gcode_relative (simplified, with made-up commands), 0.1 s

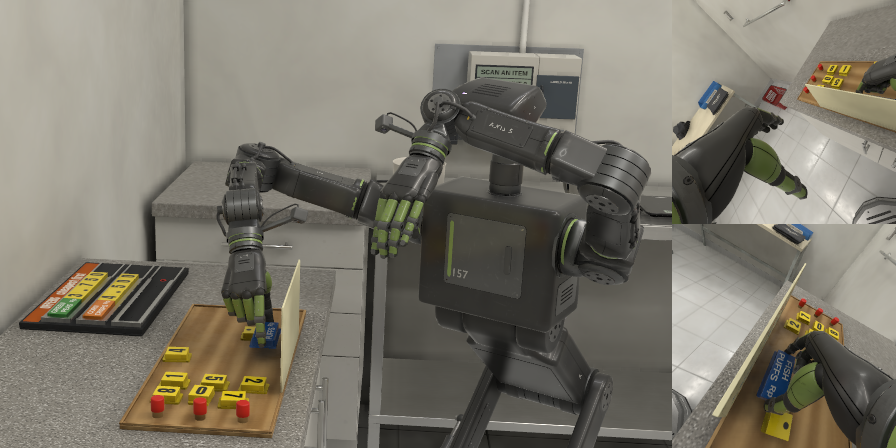R 493 -225 51, -11 19 -98, 87 49 -1, 53, tips 15 0 125, 15 93 126, 7 43 69, -10 40 61, -20 39 55. L 427 -8 238, 0 0 -100, -100 0 0, 96, tips 15 12 123, 21 -106 124, 4 -106 125, -13 -107 122, -28 -104 102. Base. Camera 1713 714 671, -81 -53 -27, -55 83 3

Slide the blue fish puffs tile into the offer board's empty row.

T1 G91 G1 X-8.9 Y-19.4 Z2.8 A0.5 B0.2 C0.0 S38.7
T1 M100 (little) -0.2 0.0 -1.2
